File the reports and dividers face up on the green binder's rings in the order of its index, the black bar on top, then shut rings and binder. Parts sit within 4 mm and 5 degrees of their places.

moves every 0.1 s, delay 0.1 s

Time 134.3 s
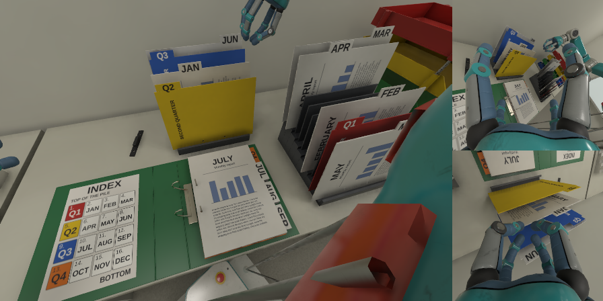C552 R518545382459591490426473562020t500483623i516500623m500517623r484500623e586501334 L423538288552519583510402516126t500573623i573500623m500427623r427500623e396522172 E460552

R505506536507491493500
R504507526505493495500
R502507515503496497500
R500506507502499498500
hold
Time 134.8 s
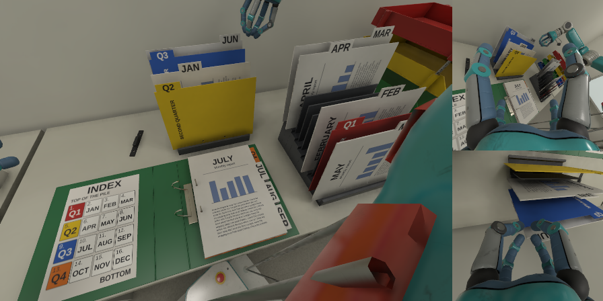C552 R520549397469595494416476549020t500483623i516500623m500517623r484500623e575498339 L423538288552519583510402516126t500573623i573500623m500427623r427500623e396522172 E460552

R501499500501500500500
R501499499
hold
hold
hold
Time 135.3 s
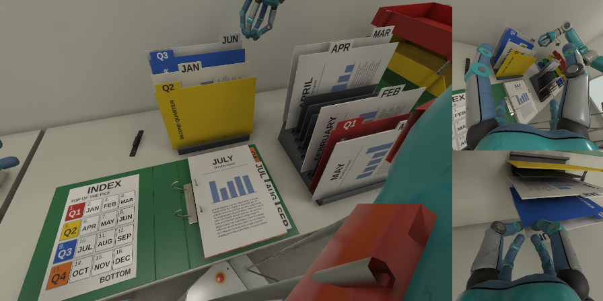C552 R520550398470595495416476549020t500483623i516500623m500517623r484500623e575498339 L423538288552519583510402516126t500573623i573500623m500427623r427500623e396522172 E460552

R498502499
R496506499
R492511500
R490514500
R491513501
R494510502
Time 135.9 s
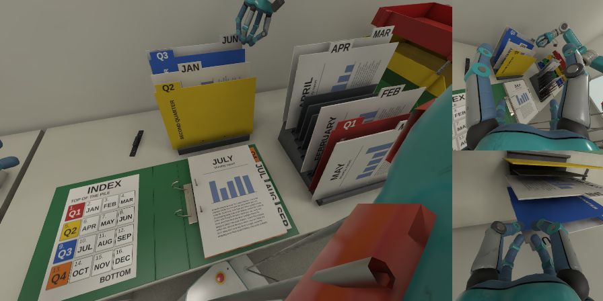C552 R516556398469595494416476549020t500483623i516500623m500517623r484500623e570500339 L423538288552519583510402516126t500573623i573500623m500427623r427500623e396522172 E460552

R496506504
R497503505
R499503505
R500504504
R501505500
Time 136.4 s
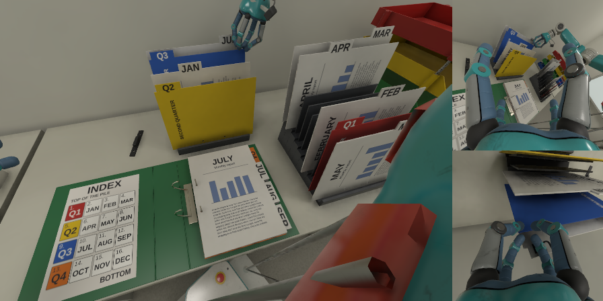C552 R515559401470595495416476549020t500483623i516500623m500517623r484500623e564500340 L423538288552519583510402516126t500573623i573500623m500427623r427500623e396522172 E460552

R502506497
R502507495
R501506494
R500505496
R501504498
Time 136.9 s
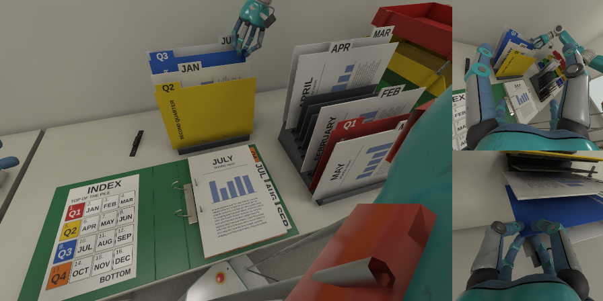C552 R515563399470595495416476549020t500483623i516500623m500517623r484500623e565502338 L423538288552519583510402516126t500573623i573500623m500427623r427500623e396522172 E460552

hold
hold
Rt500504500i496500500m500497500r503500500
Rt500505500i495500500m500496500r504500500
Ri495500500m500496500r504500500
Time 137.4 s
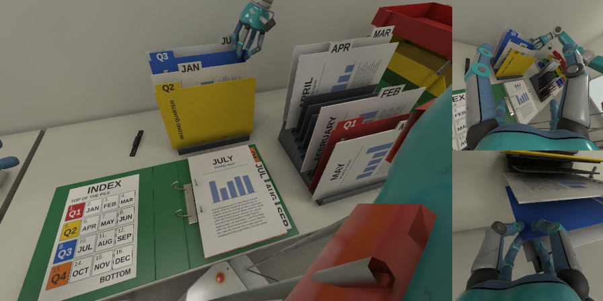C552 R515564399470595495416476549018t500485623i515500623m500516623r485500623e565502338 L423538288552519583510402516126t500573623i573500623m500427623r427500623e396522172 E460552

Rt500505500i495500500m500495500r505500500
Rt500505500i495500500m500495500r505500500
Rt500505500i495500500m500495500r505500500
Rt500499500i494500500m500500499r505500500
Ri494500500r501500500
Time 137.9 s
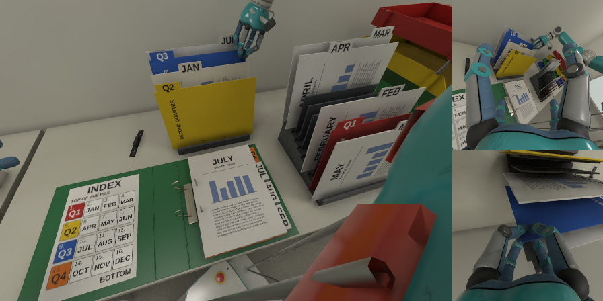C552 R515564399470595495416476549008t500490624i509500624m500511624r490500624e565502338 L423538288552519583510402516126t500573623i573500623m500427623r427500623e396522172 E460552

Rt500508496i490500495m500489495r510500495
R500499499t500521487i474500479m500472481r526500480
Rt500530477i463500461m500461465r538500463
Rt500529475i460500454m500460459r539500457
Ri461500455r538500459
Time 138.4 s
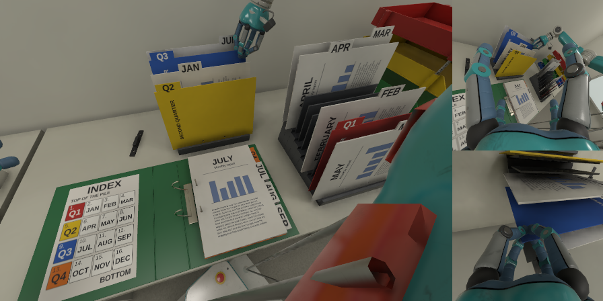C552 R515564399470595494416476549002t500493622i507500624m500509622r493500622e565502338 L423538288552519583510402516126t500573623i573500623m500427623r427500623e396522172 E460552

R500499501501500501500i461500456m500461460
hold
hold
hold
R500496501
R500493502502500500500
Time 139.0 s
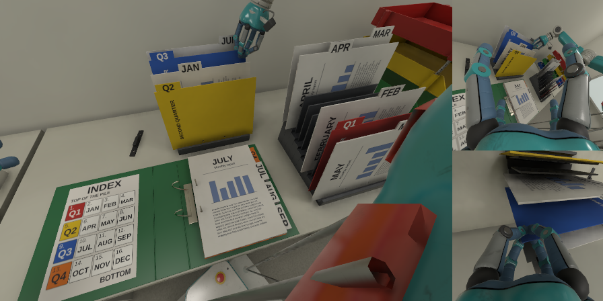C552 R515564399469595493416476549002t500493622i507500624m500508622r493500622e564502338 L423538288552519583510402516126t500573623i573500623m500427623r427500623e396522172 E460552

R500488504
R500483506502500501500
R501476508502501503500
R505471508501501505500
R510466506499502506500
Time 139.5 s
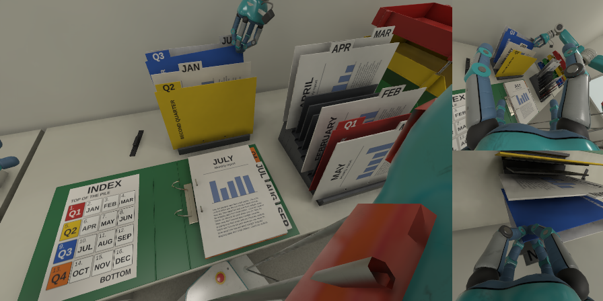C552 R514557399467594493417474549000t500495621i506500623m500508623r493500622e566500339 L423538288552519583510402516126t500573623i573500623m500427623r427500623e396522172 E460552

R507466500497501507500
R502462499497501507500
R500456500498501506500
R501450500
R501446500502500502500
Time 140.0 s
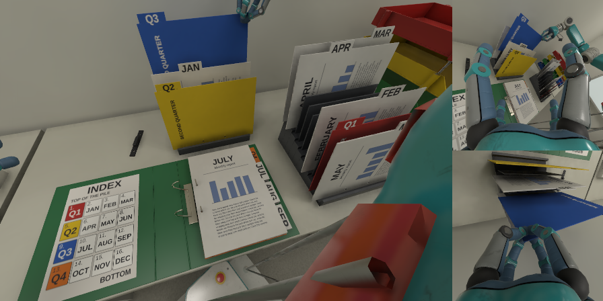C552 R515536399458590489420469551000t500495621i506500623m500508622r493500622e571493341 L423538288552519583510402516126t500573623i573500623m500427623r427500623e396522172 E460552

R500445499503500502500
R500448497503501502500
R502455490502503503500
R504463480500504505500e526495495
R506474468496506508500e534503490
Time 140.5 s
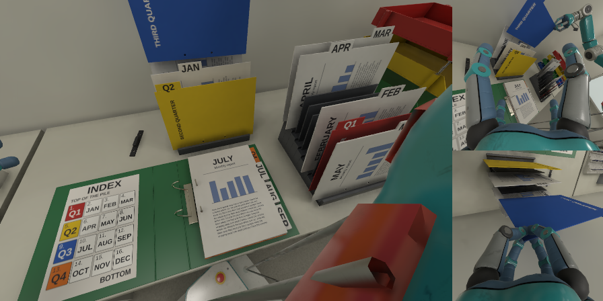C552 R515511395453588494423463553000t500495621i506500623m500508622r493500622e580486342 L423538288552519583510402516126t500573623i573500623m500427623r427500623e396522172 E460552

R507485460493509509500
R508495454491510510500
R509501451489510510500i462500458
R510506449487510509500
R510510450486510508500
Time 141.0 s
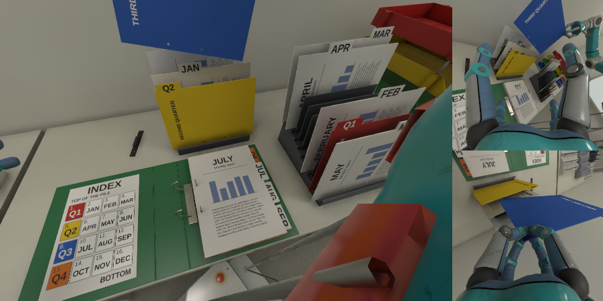C552 R518509370438578490441462572000t500495621i506500623m500508622r493500622e601495330 L423538288552519583510402516126t500573623i573500623m500427623r427500623e396522172 E460552

R510514452486510508500
R510517452486510508500
R510518452486510507500
R509520452486510507500
R508522453487510507500
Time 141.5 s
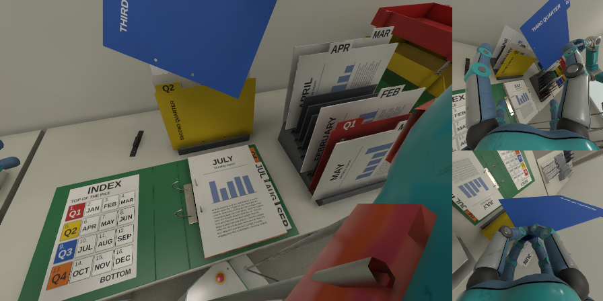C552 R522518347427566485459475588000t500495621i506500623m500508622r493500622e614504314 L423538288552519583510402516126t500573623i573500623m500427623r427500623e396522172 E460552

R508524454487510506500
R507525455487510506500
R506527454487511507500
R505528454488511507500
R505529456489511507500
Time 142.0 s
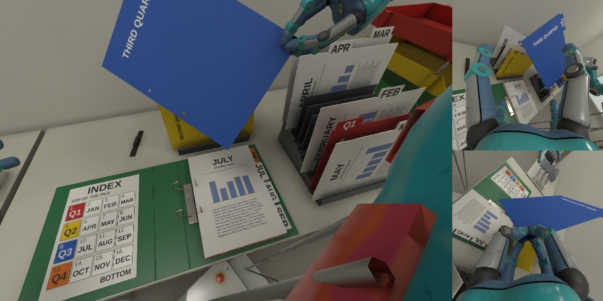C552 R525532322416553486480494598000t500495621i506500623m500508622r493500622e624516286 L423538288552519583510402516126t500573623i573500623m500427623r427500623e396522172 E460552

R504531457489511508500
R503532459489511508500
R503534460488511508500
R504536462488512508500
R504537465489511509500
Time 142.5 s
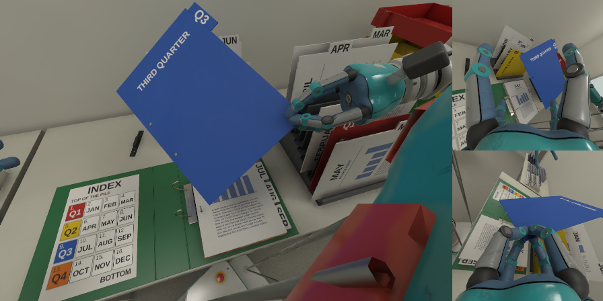C552 R527552297407536496502516599000t500495621i506500623m500508622r493500622e621520243 L423538288552519583510402516126t500573623i573500623m500427623r427500623e396522172 E460552

R505539467489510509500
R506542471488510509500
R507544475487509509500
R508546480487508509500
R510547485486507508500
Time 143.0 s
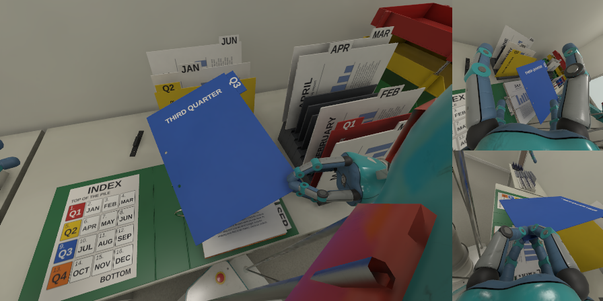C552 R530575283402521507515540590000t500495621i506500623m500508622r493500622e608522225 L423538288552519583511402516126t500573623i573500623m500427623r427500623e396522172 E460552

R511547490486506507500
R511545494488504506500
R510540498490503505500
R508532500493502504500
R504522500496501502500
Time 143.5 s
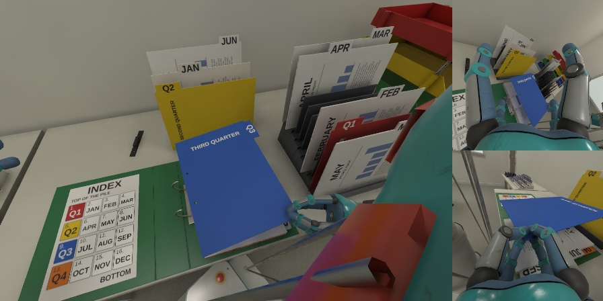C552 R535596280401513511516559579000t500495621i506500623m500508622r494500622e600531230 L423538288552519583511402516126t500573623i573500623m500427623r427500623e396522172 E460552

R501514499
R500507499
R501502500
hold
R500499500
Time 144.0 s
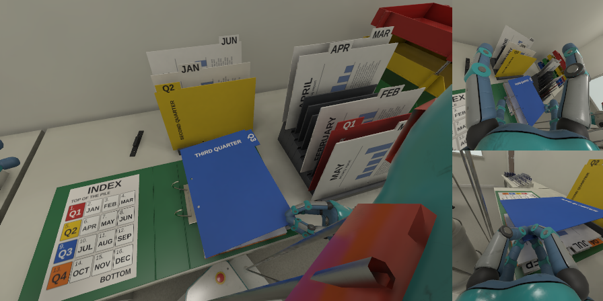C552 R536602280401512511516561578000t500495621i506500623m500508622r494500622e597535235 L423538288552519583511402516126t500573623i573500623m500427623r427500623e396522172 E460552

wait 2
R500499499
R500500499501501500500
R500500498501502499500
R499499498501503499500
R499500498501503499500
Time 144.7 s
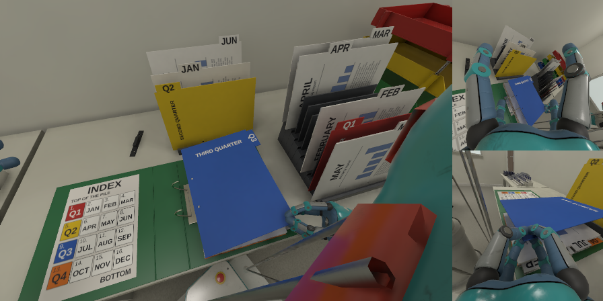C552 R536603280402513513519560578000t500495621i506500623m500508622r494500622e597534233 L423538288552519583510402516126t500573623i573500623m500427623r427500623e396522172 E460552

R499501498501503499500
R499501499
R499502499500501500500
R500502500500501500500
hold
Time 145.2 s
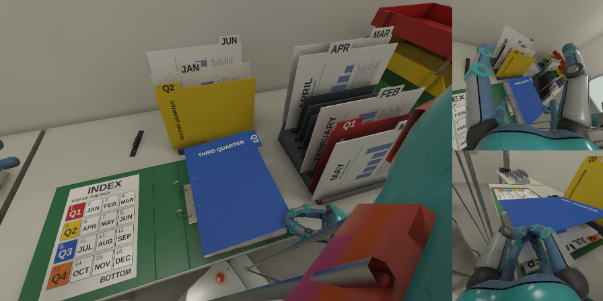C552 R535604279402515517522559577000t500495621i506500623m500508622r494500622e595534232 L423538288552519583510402516126t500573623i573500623m500427623r427500623e396522172 E460552

R500499500501500500500
hold
hold
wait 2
R500500499
hold
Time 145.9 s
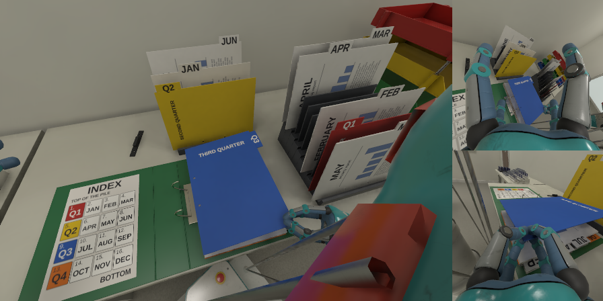C552 R535604279403515517523559577000t500495621i506500623m500508622r494500622e595534232 L423538288552519583510402516126t500573623i573500623m500427623r427500623e396522172 E460552

R500501500
R500503500
R500504500
R500506500
R500508500
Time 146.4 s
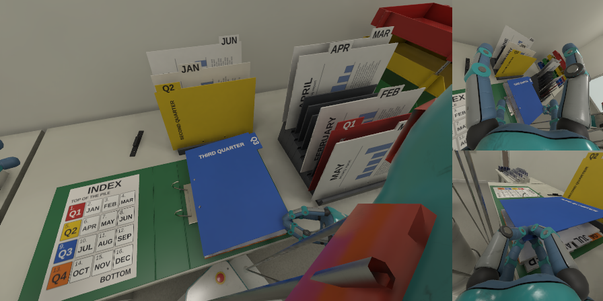C552 R535606279403515517523559577000t500495621i506500623m500508622r494500622e594535233 L423538288552519583510402516126t500573623i573500623m500427623r427500623e396522172 E460552

R500511499
R500512500
R500512500
R500510500
R500506499
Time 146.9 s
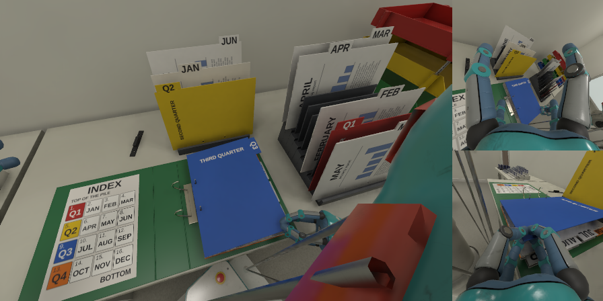C552 R535612279403515517523559578000t500495621i506500623m500508622r494500622e591539238 L423538288552519583510402516126t500573623i573500623m500427623r427500623e396522172 E460552

hold
hold
hold
Rt500515490i477500483m500476483r523500483
Rt500499500i499500500m500499500r501500500
Rt500499500i501500500m500501500r499500500
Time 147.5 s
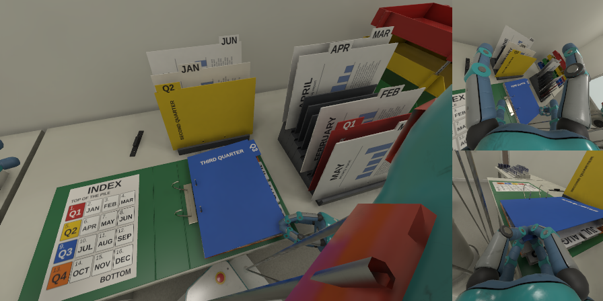C552 R535614279403515517523559578000t500494621i506500623m500508622r493500622e590540240 L423538288552519583511402516126t500573623i573500623m500427623r427500623e396522172 E460552

Rt500498500i503500500m500503500r497500500
Rt500497499i503500499m500503499r497500499
Rt500498499
Ri502500499
Rt500499500i501500500m500501500
Rm500501500
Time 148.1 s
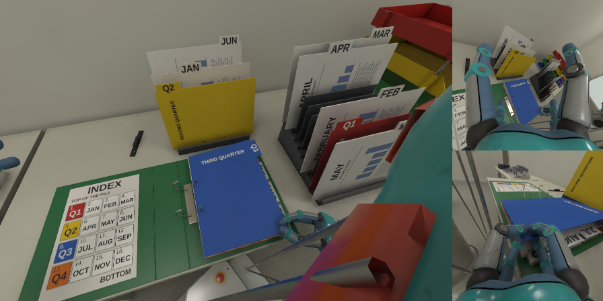C552 R535614279403515517523559578009t500490621i510500623m500512622r489500622e590540240 L423538288552519583510402516126t500573623i573500623m500427623r427500623e396522172 E460552

Rt500501500
hold
hold
hold
R503499499
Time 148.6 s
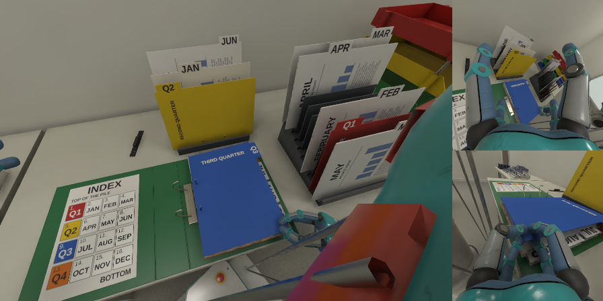C552 R535614279403515517523559578010t500490621i511500623m500514623r489500622e590540240 L423538288552519583510402516126t500573623i573500623m500427623r427500623e396522172 E460552

R508499497m500499499
R514498494
R517497491t500498500i504500500m500500499r498500500
R516493491501500498500t500497501m500501500
R511486493503499496500t500495502i505500501m500502501r496500501
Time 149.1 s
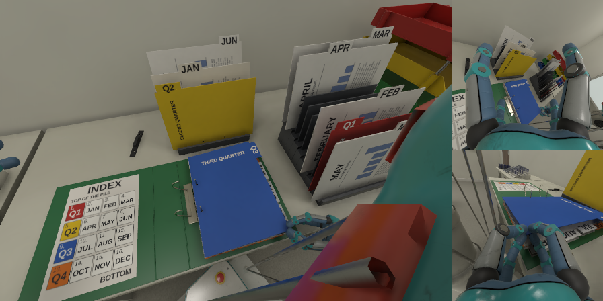C552 R541614276403515517523559578010t500490621i512500623m500513622r488500622e593537238 L423538288552519583510402516126t500573623i573500623m500427623r427500623e396522172 E460552

R500477496505498493500t500496501i503500500m500502501
R488469501507497491500t500496501i503500500m500503501r497500501
R479462508509495489500
R474459513510494488500
R473457518511493488500r499500500e522483495
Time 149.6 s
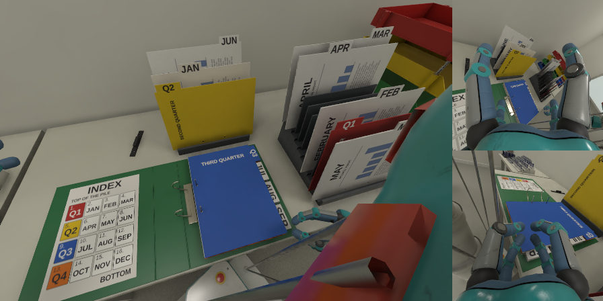C552 R536599277405529514526544586019t500484623i516500623m500516623r484500623e601526224 L423538288552519583510402516126t500573623i573500623m500427623r427500623e396522172 E460552

R473457521511492488500e525489508
R475458525511491489500e524496519
R477459529511490489500e520502529
R478461532510490489500e513509537
R480464534509489490500e505515542
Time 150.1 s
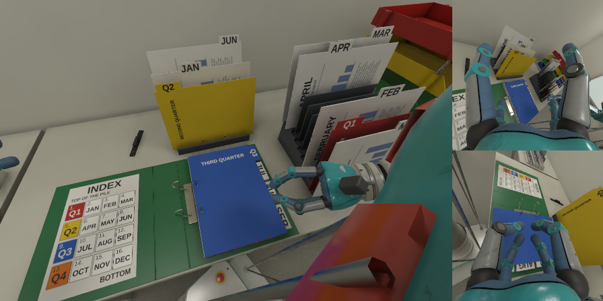C552 R523577290412547507519520596020t500484623i517500623m500517623r484500623e612525235 L423538288552519583511402516126t500573623i573500623m500427623r427500623e396522172 E460552

R482466538509488490500e499519550
R485469540509488491500
R487470542509488491500
R488471544508487491500
R490473545508486492500
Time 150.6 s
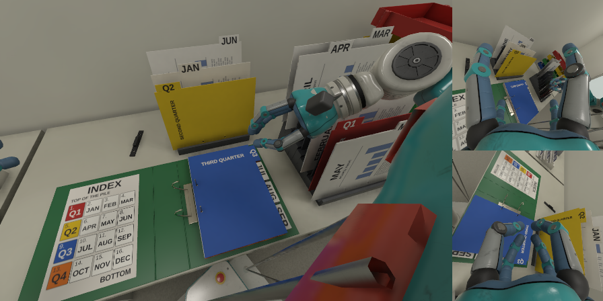C552 R514560311421562498498501600020t500484623i517500623m500517623r484500623e611533268 L423538288552519583511402516126t500573623i573500623m500427623r427500623e396522172 E460552

R492476546508486493500
R493477547508486493500
R494478547508486492500e481486562
R496480548507486493500
R497481549507486493500
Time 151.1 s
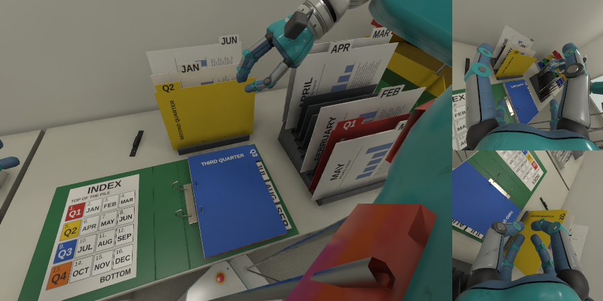C552 R511548336433574489472489595020t500484623i517500623m500517623r484500623e602526304 L423538288552519583510402516126t500573623i573500623m500427623r427500623e396522172 E460552

R498483550508486493500
R499485549508485493500
R500486550508485493500
R500488550509486493500
R501491550509486494500
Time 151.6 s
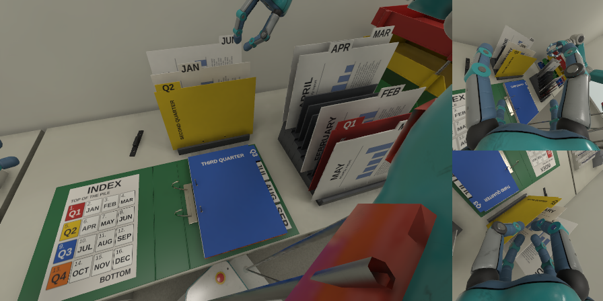C552 R511540364448584484445482582020t500484623i517500623m500517623r484500623e589512327 L423538288552519583510402516126t500573623i573500623m500427623r427500623e396522172 E460552

R502492551509486494500
R503495551509487494500
R504498551510487494500
R504501549511488494500
R503505545511489495500
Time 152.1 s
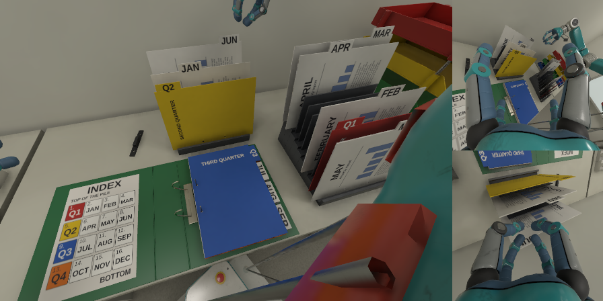C552 R513538393462592488425477562020t500484623i517500623m500517623r484500623e571497340 L423538288552519583510402516126t500573623i573500623m500427623r427500623e396522172 E460552

R502508536509491496500
R501510527507494497500
R500509515505497498500
R500507506
hold
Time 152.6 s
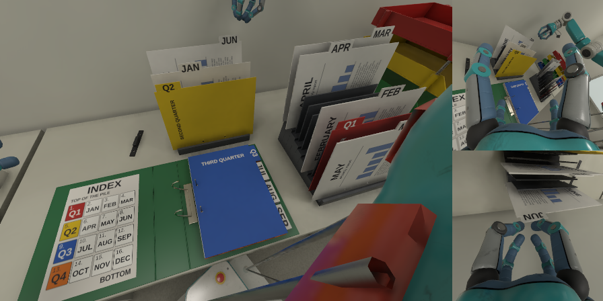C552 R514542408469595495416475549020t500484623i517500623m500517623r484500623e557490343 L423538288552519583510402516126t500573623i573500623m500427623r427500623e396522172 E460552

hold
hold
R499503500
R497508500501499499500
R494514500
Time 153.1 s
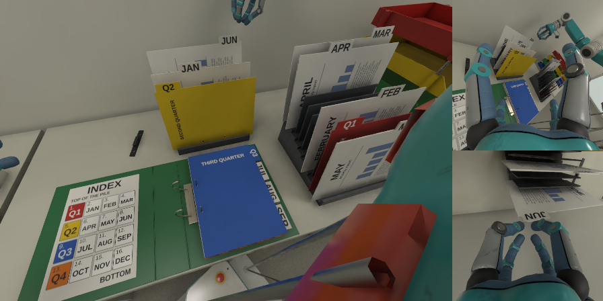C552 R514544409469595496416475549020t500484623i517500623m500517623r484500623e556490343 L423538288552519583510402516126t500573623i573500623m500427623r427500623e396522172 E460552

R492518500
R492520499
R494518499501500500500
R497514497
R499510496
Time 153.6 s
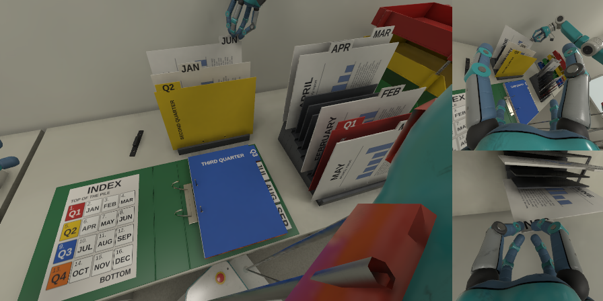C552 R510554409470595496416475548020t500484623i517500623m500517623r484500623e545489342 L423538288552519583510402516126t500573623i573500623m500427623r427500623e396522172 E460552

R500508497
R500505498
hold
hold
hold
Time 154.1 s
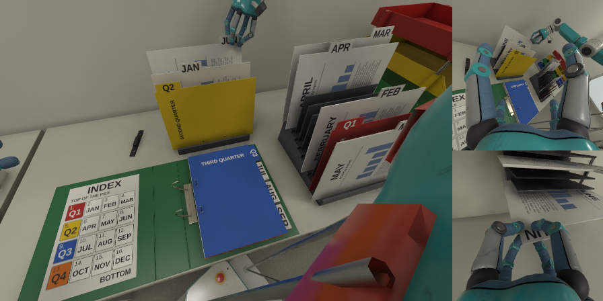C552 R510558408470595497416475548020t500483623i517500623m500517623r484500623e545491341 L423538288552519583510402516126t500573623i573500623m500427623r427500623e396522172 E460552

Ri496500500m500495500r505500500
hold
Ri496500500m500495500r505500500
Ri495500500m500494500r505500500
Ri499500500m500495500r505500500
Ri501500500m500494500r505500500
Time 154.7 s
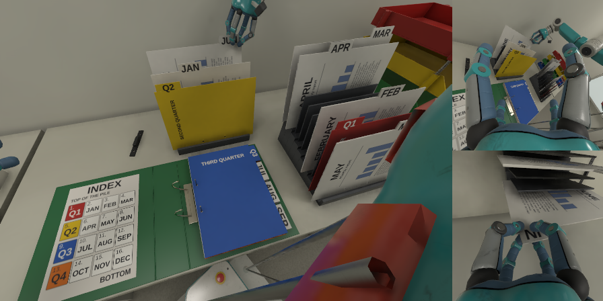C552 R510557408470595497416475548014t500483623i513500624m500511624r489500623e545491341 L423538288552519583510402516126t500573623i573500623m500427623r427500623e396522172 E460552

Rm500494500r506500500
Rm500494500r506500500
Rt500507497i488500495m500489494r510500494
Rt500519489i471500481m500473478r527500478
Rt500529479i461500465m500463459r537500460
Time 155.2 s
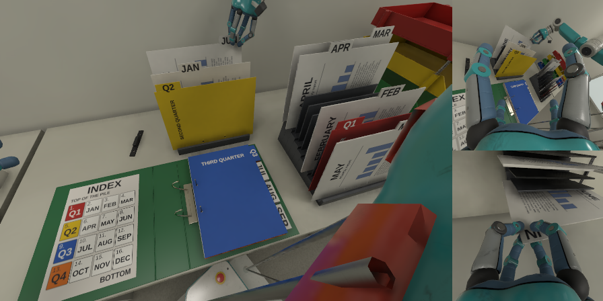C552 R510558408470595496416475548008t500485623i513500623m500506624r494500624e545491341 L423538288552519583510402516126t500573623i573500623m500427623r427500623e396522172 E460552

Rt500528478i460500461m500462456r538500457
Rt500526479
Rt500525481i462500462r537500458
hold
Rt500524481
hold
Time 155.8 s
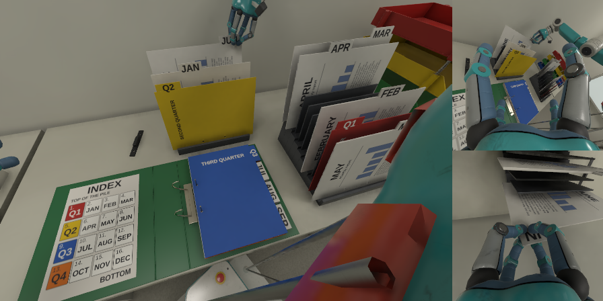C552 R510558407470595495416476548003t500489620i510500622m500506623r495500623e545491341 L423538288552519583510402516126t500573623i573500623m500427623r427500623e396522172 E460552

R500497502
R500494502
R501490502502501500500
R502485500502501501500
R502478499502501504500t500523483m500462456r537500457
R502472499501501507500
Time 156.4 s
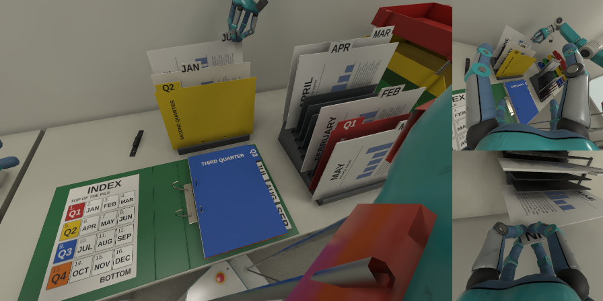C552 R510554407470595496416476548002t500490620i510500622m500506623r495500622e551494341 L423538288552519583510402516126t500573623i573500623m500427623r427500623e396522172 E460552

R502465499500501508500
R501459500500501508500t500521485i463501463m500462455
R500453500499500507500
R500448500499500505500
R499446500
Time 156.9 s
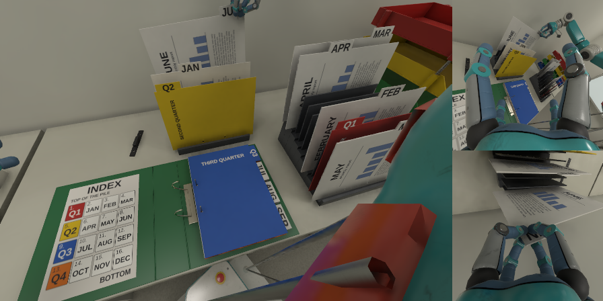C552 R510536406459591495419467549001t500491619i509500622m500506623r495500622e562492342 L423538288552519583510402516126t500573623i573500623m500427623r427500623e396522172 E460552

R499445499
R500447495499501502500t500520486i463501463r537501457
R501449490499502504500
R502456481498503507500i464501463m500462454r537501457e521497499
R504464471496505509500t500519486i464501463r537501457e530508495
